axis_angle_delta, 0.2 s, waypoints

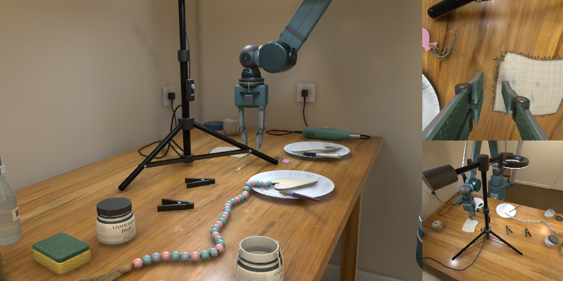R 701 -49 40, 0 0 -100, 98 20 0, 36. Camera 168 1242 376, 46 -86 -23, -88 -47 -2

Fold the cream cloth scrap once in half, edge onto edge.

position: 0.0 0.1 -0.4; rotation: 0.69 -0.16 0.70 0.5
